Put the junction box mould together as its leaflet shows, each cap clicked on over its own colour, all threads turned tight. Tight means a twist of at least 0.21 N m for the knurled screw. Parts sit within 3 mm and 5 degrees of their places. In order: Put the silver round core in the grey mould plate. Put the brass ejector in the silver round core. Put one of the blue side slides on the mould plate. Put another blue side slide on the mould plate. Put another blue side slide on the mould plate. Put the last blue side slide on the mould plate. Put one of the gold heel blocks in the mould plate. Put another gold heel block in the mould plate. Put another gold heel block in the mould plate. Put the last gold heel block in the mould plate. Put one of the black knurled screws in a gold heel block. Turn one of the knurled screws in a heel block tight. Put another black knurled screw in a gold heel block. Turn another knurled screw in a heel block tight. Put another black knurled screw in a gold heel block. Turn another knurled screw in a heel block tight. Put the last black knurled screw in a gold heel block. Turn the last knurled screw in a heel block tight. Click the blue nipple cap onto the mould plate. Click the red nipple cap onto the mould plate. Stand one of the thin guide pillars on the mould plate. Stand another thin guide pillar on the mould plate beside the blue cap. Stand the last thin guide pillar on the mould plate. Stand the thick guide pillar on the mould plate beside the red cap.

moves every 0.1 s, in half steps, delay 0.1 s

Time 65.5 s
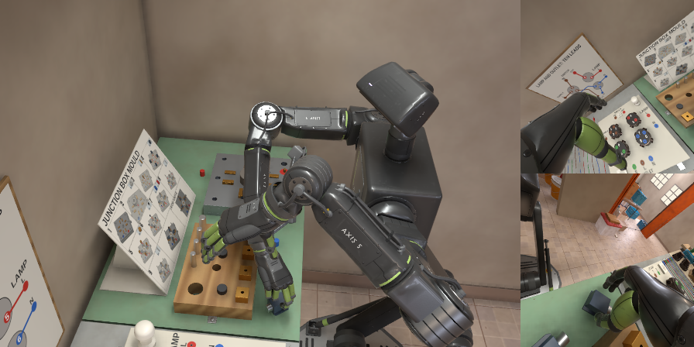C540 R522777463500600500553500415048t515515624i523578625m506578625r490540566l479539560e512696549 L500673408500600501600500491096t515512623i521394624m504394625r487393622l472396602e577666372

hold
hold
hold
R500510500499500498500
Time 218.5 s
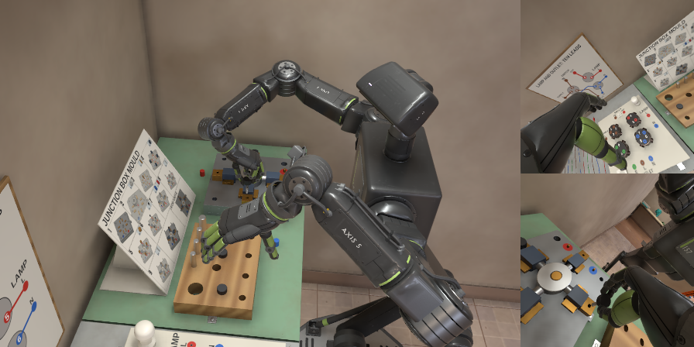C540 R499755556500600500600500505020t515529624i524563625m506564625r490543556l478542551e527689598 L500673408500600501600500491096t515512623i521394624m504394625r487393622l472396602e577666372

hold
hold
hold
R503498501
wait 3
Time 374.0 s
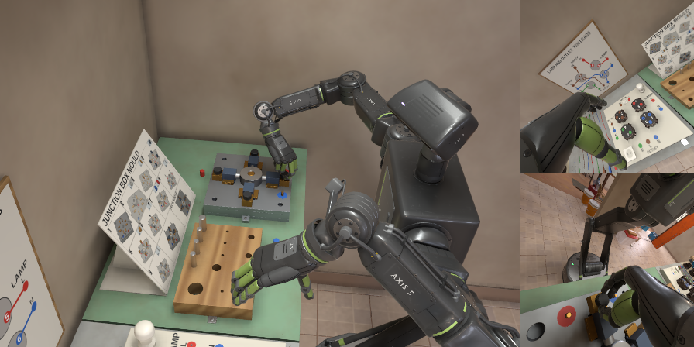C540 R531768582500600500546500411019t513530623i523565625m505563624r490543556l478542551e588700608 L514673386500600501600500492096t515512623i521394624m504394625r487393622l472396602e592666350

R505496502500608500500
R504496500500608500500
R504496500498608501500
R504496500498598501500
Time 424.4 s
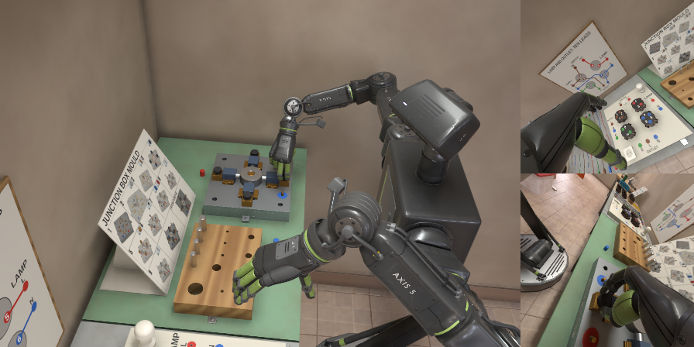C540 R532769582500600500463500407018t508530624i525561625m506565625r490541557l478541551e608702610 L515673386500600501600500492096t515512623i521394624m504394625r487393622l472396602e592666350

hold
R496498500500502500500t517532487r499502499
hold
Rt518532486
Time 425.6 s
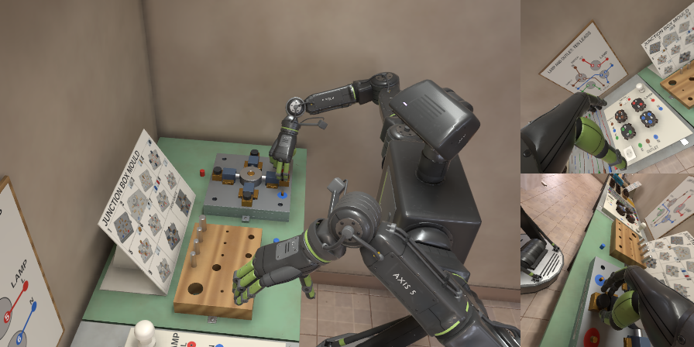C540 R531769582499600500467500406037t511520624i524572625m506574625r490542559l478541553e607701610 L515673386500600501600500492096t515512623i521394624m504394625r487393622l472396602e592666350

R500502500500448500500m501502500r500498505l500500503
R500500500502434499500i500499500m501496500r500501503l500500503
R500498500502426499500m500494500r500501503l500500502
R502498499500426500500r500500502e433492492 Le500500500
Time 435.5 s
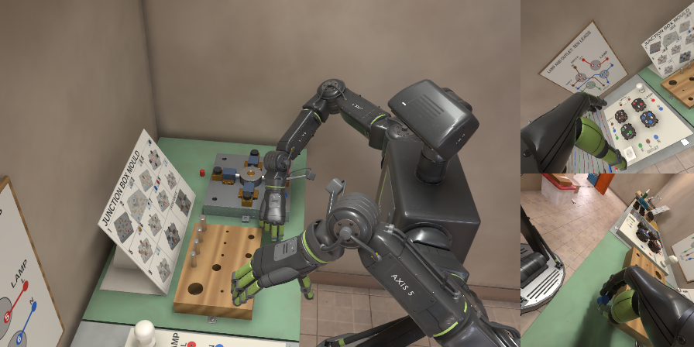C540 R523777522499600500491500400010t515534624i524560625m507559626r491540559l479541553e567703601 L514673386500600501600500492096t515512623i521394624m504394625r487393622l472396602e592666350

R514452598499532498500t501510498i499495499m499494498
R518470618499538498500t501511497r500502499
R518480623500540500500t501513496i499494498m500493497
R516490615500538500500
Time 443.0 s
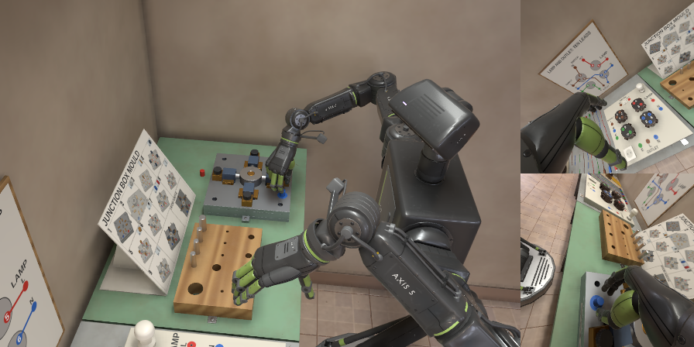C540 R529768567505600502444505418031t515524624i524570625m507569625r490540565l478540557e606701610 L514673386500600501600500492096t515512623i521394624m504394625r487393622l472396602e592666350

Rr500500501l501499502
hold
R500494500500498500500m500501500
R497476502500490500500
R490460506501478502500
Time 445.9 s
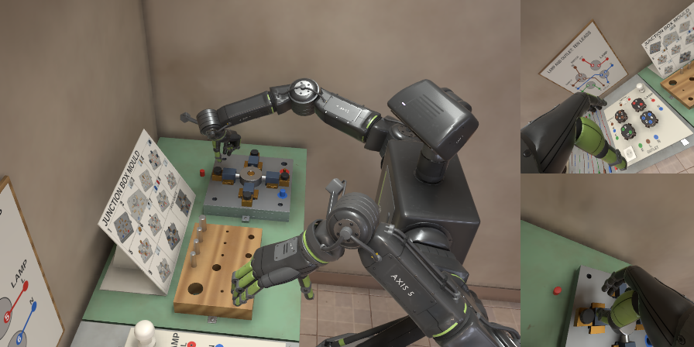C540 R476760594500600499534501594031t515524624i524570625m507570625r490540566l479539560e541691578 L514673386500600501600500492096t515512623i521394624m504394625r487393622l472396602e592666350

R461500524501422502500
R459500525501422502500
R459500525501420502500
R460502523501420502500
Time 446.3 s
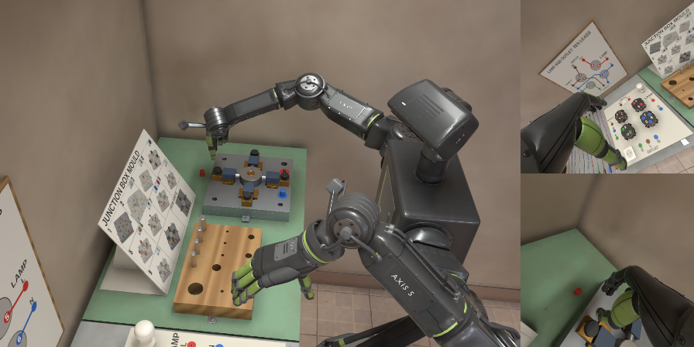C540 R467761599501600499476501597031t515524624i524570625m507570625r490540566l479539560e547690584 L514673386500600501600500492096t515512623i521394624m504394625r487393622l472396602e592666350

R460504523499420503500
R462512522499426503500
R475538516500448504500
R486564508500472504500
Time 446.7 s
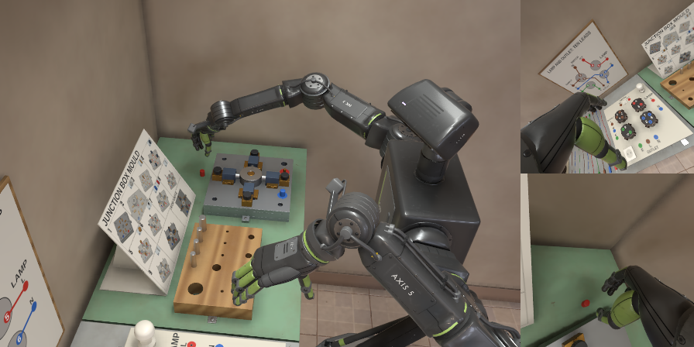C540 R460765604501600500432501574031t515524624i524570625m507570625r490540566l479539560e550694588 L514673386500600501600500492096t515512623i521394624m504394625r487393622l472396602e592666350

R495568503499488503500
R500556500
R503540501
R503526501
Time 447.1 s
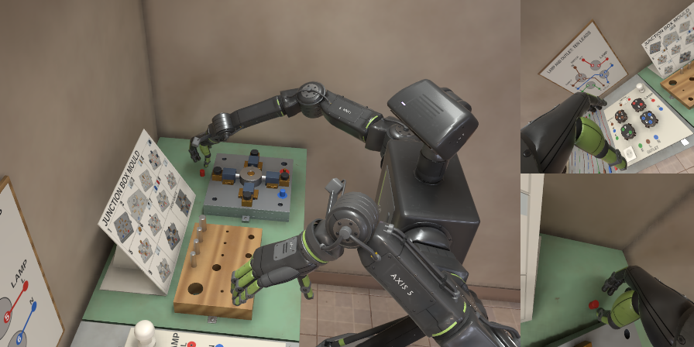C540 R459777604500600500429500570031t515524624i524570625m507570625r490540566l479539560e548701587 L514673386500600501600500492096t515512623i521394624m504394625r487393622l472396602e592666350

R502514499
R502508499
hold
R503500501
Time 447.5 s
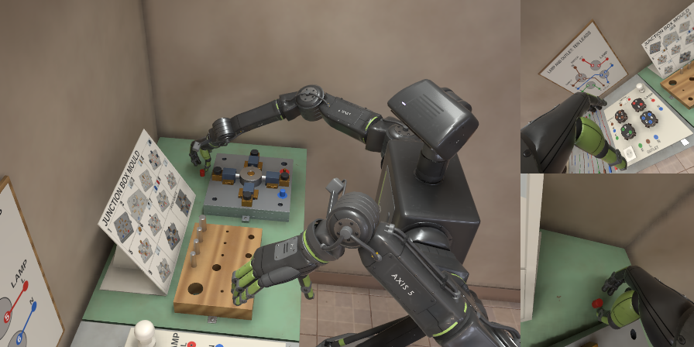C540 R459780604500600500429500570031t515524624i524570625m507570625r490540566l479539560e548702586 L514673386500600501600500492096t515512623i521394624m504394625r487393622l472396602e592666350

hold
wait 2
R502510499
R503520498503500501500
R503526498
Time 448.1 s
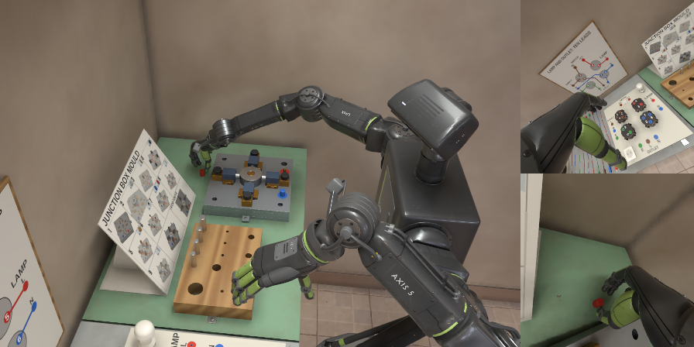C540 R459782604500600501429500570031t515524624i524570625m507570625r490540566l479539560e547703586 L514673386500600501600500492096t515512623i521394624m504394625r487393622l472396602e592666350

R503524501
R503516501
hold
hold
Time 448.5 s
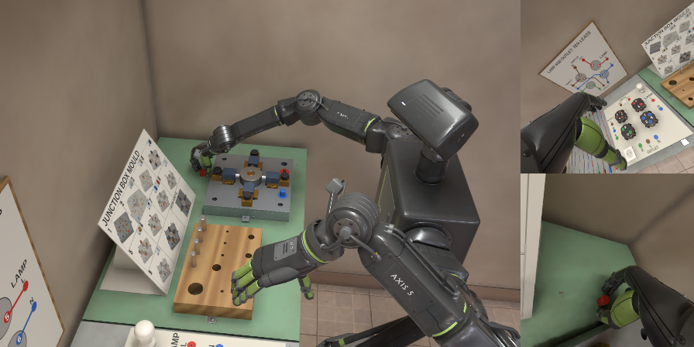C540 R459786604500600501429499570031t515524624i524570625m507570625r490540566l479539560e547706585 L514673386500600501600500492096t515512623i521394624m504394625r487393622l472396602e592666350

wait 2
Rt500505500i500495500m500495500
R501496502500498500500
Rt500505500i500495500m500495500
R503498501500500500500t500505500i500495500m500495500
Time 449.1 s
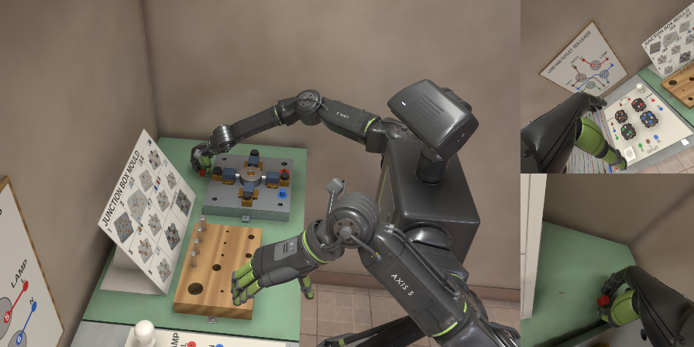C540 R459786604500600501428499569022t515528625i524565625m507566625r490540566l479539560e547705585 L514673386500600501600500492096t515512623i521394624m504394625r487393622l472396602e592666350

R502498499500502500500i500495500m500495500
Rt500504500i500495500m500495500
Rt500505500i500495500m500495500
Rt499500500i500494500m500499500
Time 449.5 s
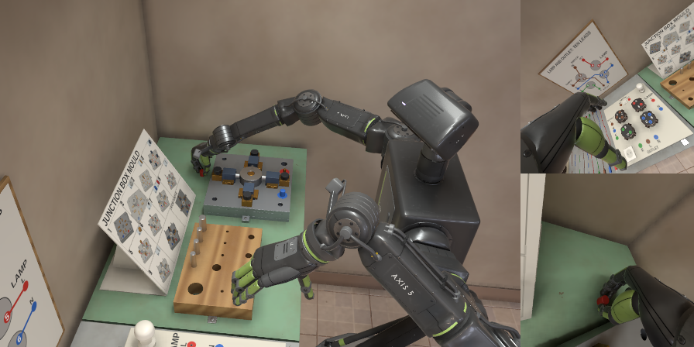C540 R459786604500600501429499570013t515532625i524560626m507560626r490540566l479539560e547706585 L514673386500600501600500492096t515512623i521394624m504394625r487393622l472396602e592666350

Rt500504499i500498499m500498499
Rt501509497i499497498m499496498r500500498l500500498
Rt501512496r500500497
Rt501509497l501500497
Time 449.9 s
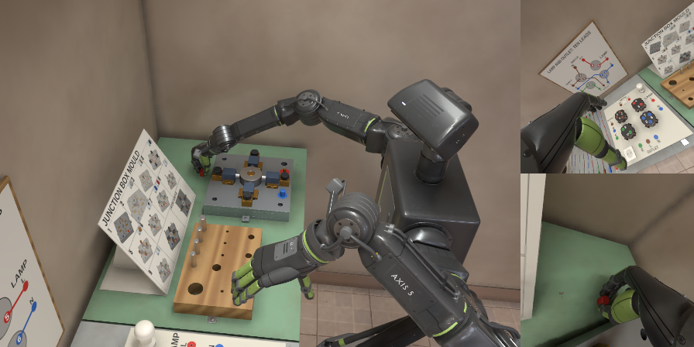C540 R459786604500600501429499570011t515533624i524559625m506559625r490540564l479539558e547706585 L514673386500600501600500492096t515512623i521394624m504394625r487393622l472396602e592666350

R503498501i499495499m500495498r500500497
Rr500500497l501501497
Rt500509498
Rr500500497l500500498
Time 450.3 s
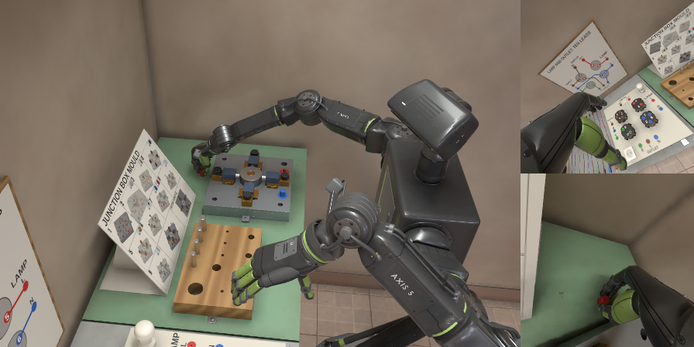C540 R459786604500600501429499570011t515533624i524558626m506559625r491540561l479540555e547706585 L514673386500600501600500492096t515512623i521394624m504394625r487393622l472396602e592666350

R503486501l500500498
R503466501t501510497r499500497l500500498
R503442501i499495498l500501498
R503424501t501511497m500495498r500501498
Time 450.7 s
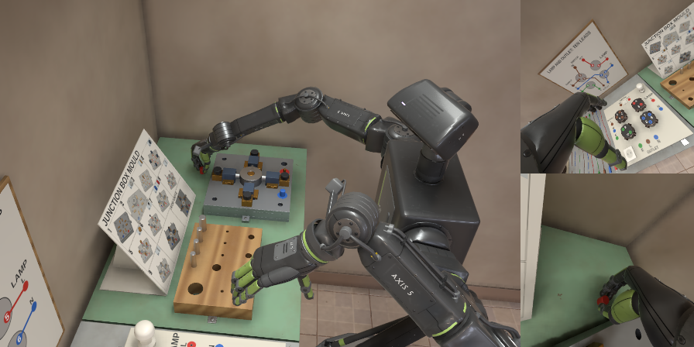C540 R459780604500600501429499570010t515533624i524558626m506559625r490540558l479540553e548702587 L514673386500600501600500492096t515512623i521394624m504394625r487393622l472396602e592666350

R511414499l500501499e519452517
R529414498r500501499l500501499e534448527
R560432496r499501499e556452542
R596462494t501512496i499494498m500494497e585468558
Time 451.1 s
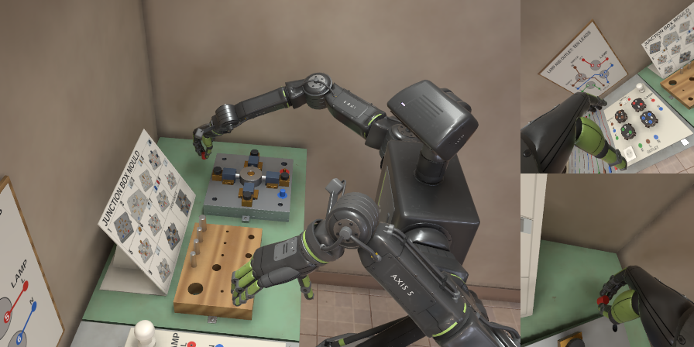C540 R465763603499600501429499570010t515533624i524558625m506559625r490541557l478542551e556691593 L514673386500600501600500492096t515512623i521394624m504394625r487393622l472396602e592666350

R620488492r500502499
R628496490e611516559
R628496490e615526550
R628498490498500497500
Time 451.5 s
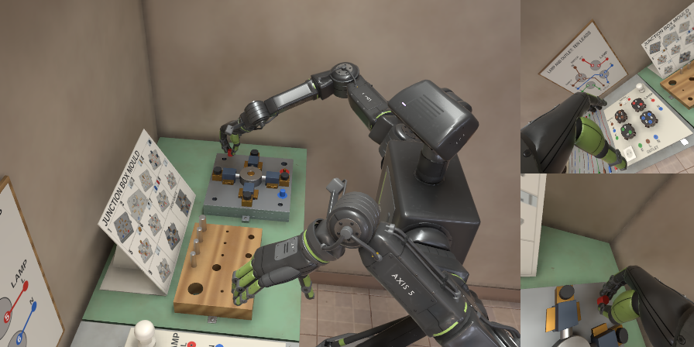C540 R488760601499600501429498570010t515533624i524558625m507559625r490543556l478542551e574691603 L514673386500600501600500492096t515512623i521394624m504394625r487393622l472396602e592666350

R628500490
R628502490
R621504491
R614506491497500499500
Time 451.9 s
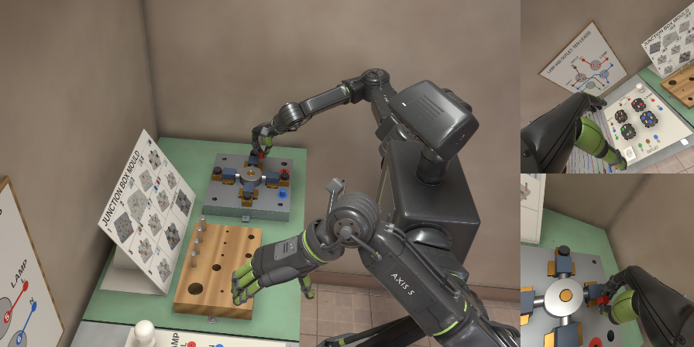C540 R517760599499600501429499570010t515533624i524558625m507559625r490543556l478542551e606701610 L514673386500600501600500491096t515512623i521394624m504394625r487393622l472396602e592666350

R592514492
R562524495
R531530498
R512528500
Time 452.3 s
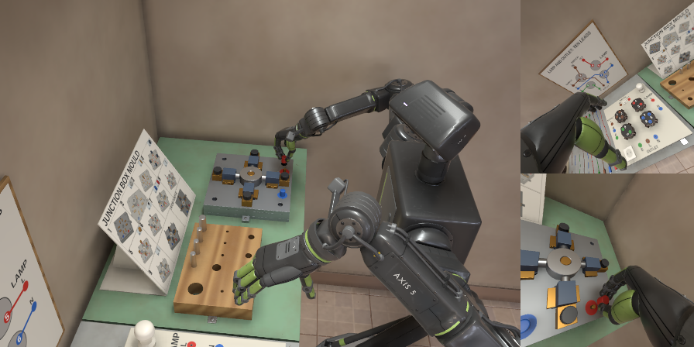C540 R532765598499600500429500570010t515533624i524558625m507559625r490543556l478542551e621706608 L515673386500600501600500492096t515512623i521394624m504394625r487393622l472396602e592666350

R502518499
R500512500
R500506500
R500502500
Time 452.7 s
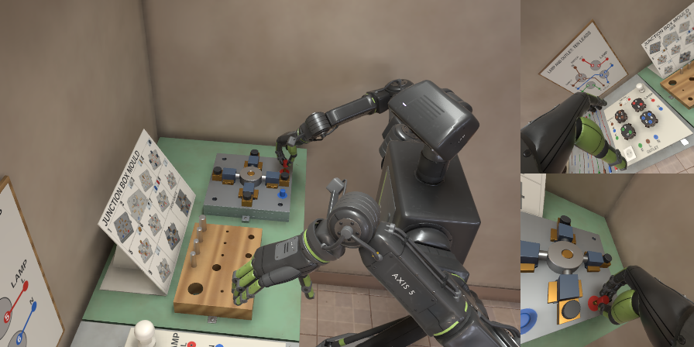C540 R532768598500600500429500570010t515533624i524558625m507559625r490543556l478542551e620706608 L514673386500600501600500492096t515512623i521394624m504394625r487393622l472396602e592666350

hold
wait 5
R499502498502498499500
R496508497
R497508499501500497500
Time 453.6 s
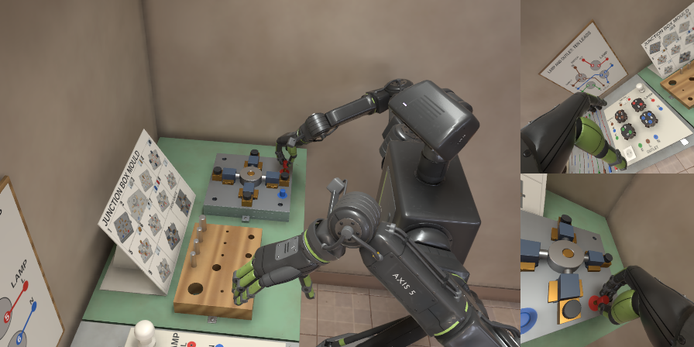C540 R532769597500600500428500570010t515533624i524558625m507559625r490543556l478542551e620706608 L515673386500600501600500492096t515512623i521394624m504394625r487393622l472396602e592666350

R497506499
hold
hold
hold
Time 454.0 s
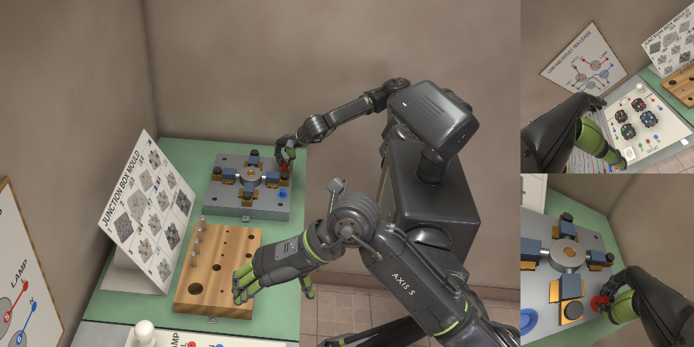C540 R532770597501600501428500570010t515533624i524558625m507559625r490543556l478542551e618705609 L515673386500600501600500492096t515512623i521394624m504394625r487393622l472396602e592666350

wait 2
R502500499
R503502501
R501506502
R500506500
R499506498
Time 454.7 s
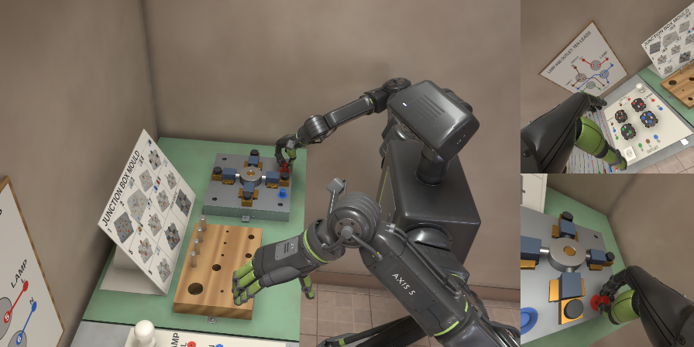C540 R532771597501600501428500570010t515533624i524558625m507559625r490543556l478542551e618705609 L515673386500600501600500492096t515512623i521394624m504394625r487393622l472396602e592666350

R500504500
R500502500
hold
hold
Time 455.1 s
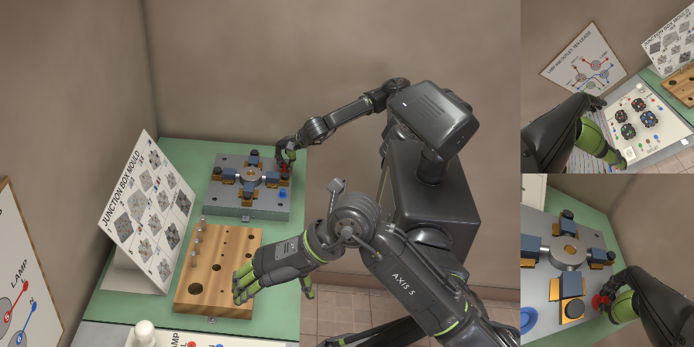C540 R532772597501600501428501570010t515533624i524558625m507559625r490543556l478542551e618705609 L515673386500600501600500492096t515512623i521394624m504394625r487393622l472396602e592666350

hold
R500504500t502519493i498490496m499491496r500500501
R500510500t504529488i497486494m499487494
R500512500i497485494m499486494
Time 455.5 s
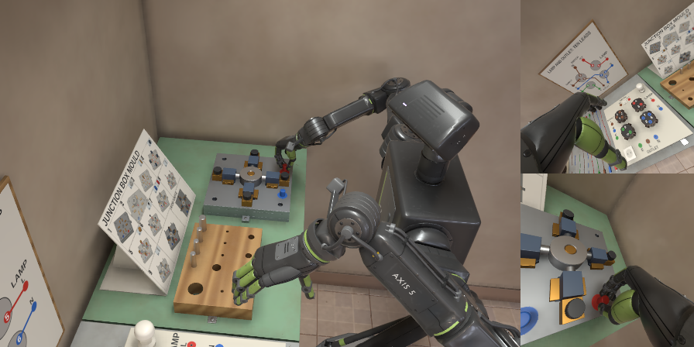C540 R532772597501600501428500570010t516534624i524558625m507559625r490543556l478542551e618705609 L515673386500600501600500492096t515512623i521394624m504394625r487393622l472396602e592666350

R500510500r499500499
R500510500
R502512499t502526489i498488495m499488494
R502514499t503529487i497486494m498486493e490490503
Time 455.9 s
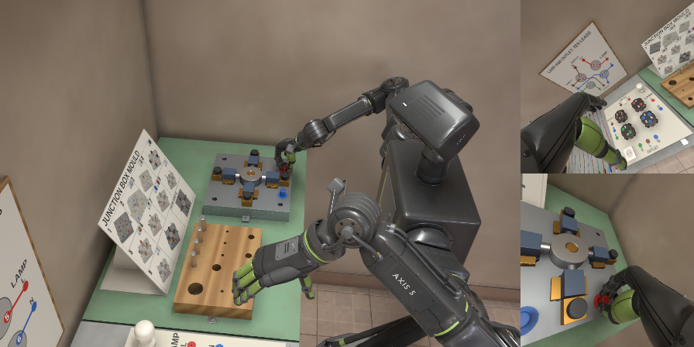C540 R532774597501600501428500570008t516534624i524557625m507558625r490543556l478542551e617705609 L515673386500600501600500492096t515512623i521394624m504394625r487393622l472396602e592666350

R502516499t503528488
R501514502i497487495
hold
hold
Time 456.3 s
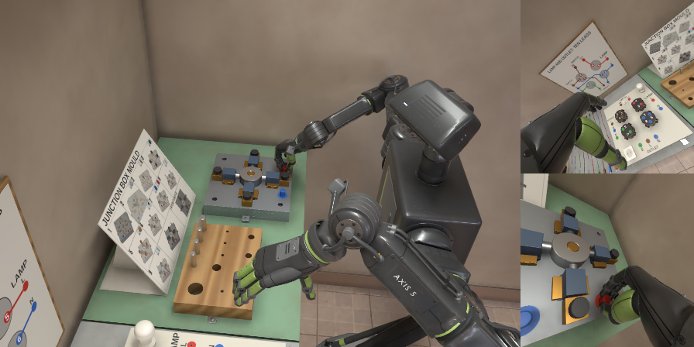C540 R532775597500600501428500570007t515535624i524556625m504557624r489543556l478542551e616704609 L515673385500600501600500492096t515512623i521394624m504394625r487393622l472396602e592666350

hold
R502506503t503522492i498490496m501490496
R501500502t502517494i498492497m501493497
R501496502t501514496i498493498m501494498
R501494502t501512496i498494498m501495498
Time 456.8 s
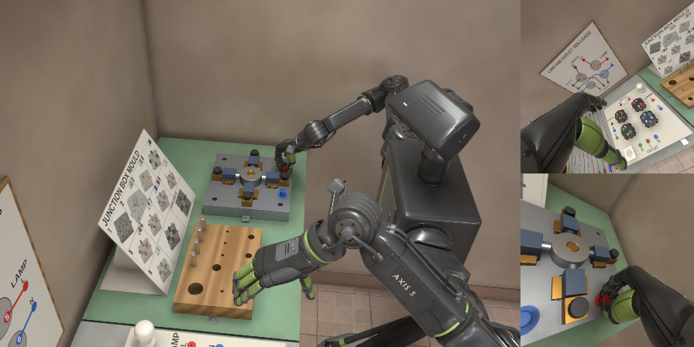C540 R532775597501600501428500570008t516534624i524557625m505558625r489543556l478542551e616704609 L515673386500600501600500492096t515512623i521394624m504394625r487393622l472396602e592666350

R501490502t500511497i499494498
R501488502t500510497i499494498m500495498
Rt500509498i499494498m500495498
Rt500508498
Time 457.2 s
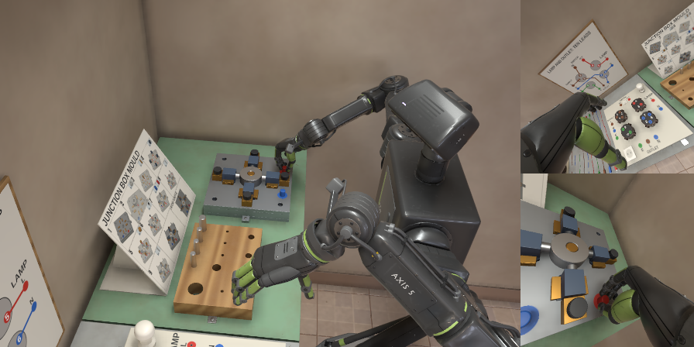C540 R532774597502600500428501570010t516534625i524559626m506560626r489543556l478542551e617704609 L514673386500600501600500492096t515512623i521394624m504394625r487393622l472396602e592666350

R500492500i498495498
Rt499508497
hold
Rt499507498m500495498
Rt499506499i499496499m500497499
Rt500502500i500499500m500499500
R500490500t500499500i500501500m500501500
Rt500497500i500503500m500503500
Rt500495500i500505500m500505500
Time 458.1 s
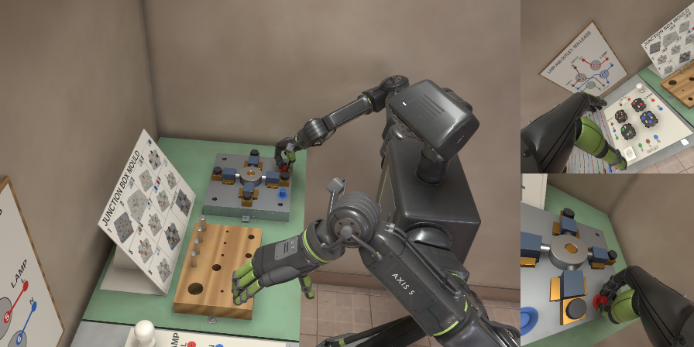C540 R532773597501600501428500570014t516531625i524560626m507561626r489543556l478542551e617704609 L515673386500600501600500492096t515512623i521394624m504394625r487393622l472396602e592666350

Rt500492499i500509499m500509499r500500503l500499501
R500498500i500507500r500499504l501498505
R502490499t500497500i500505500r500498507l500499504
R502478499m500501500r500499504l500499503
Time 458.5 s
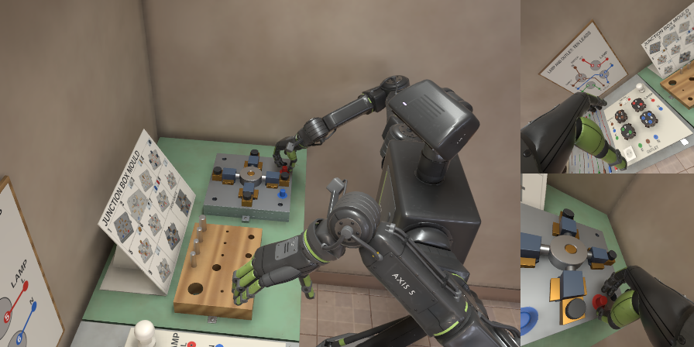C540 R532772597501600501428500570030t516524624i524569626m507569625r490541561l478540555e617704609 L514673386500600501600500492096t515512623i521394624m504394625r487393622l472396602e592666350

R502472499r500501503l500500502
R500474500r500500502
R500484500r500500502l501500502
hold
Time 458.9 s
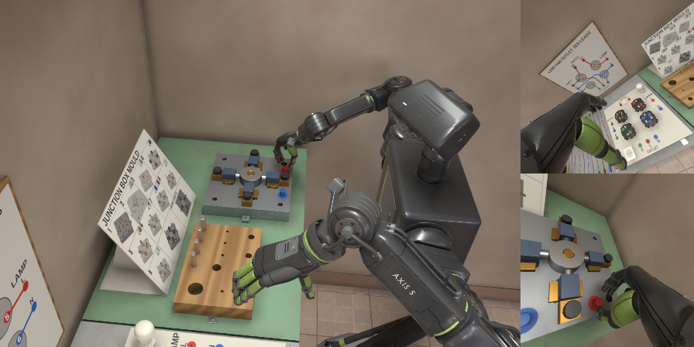C540 R532767597501600501428500570030t516524625i524569625m507569625r490541564l478540557e619704609 L515673386500600501600500492096t515512623i521394624m504394625r487393622l472396602e592666350

Rr500500501l500500502
Rr500499501l500500502
hold
Rr500499501
R497498499
hold
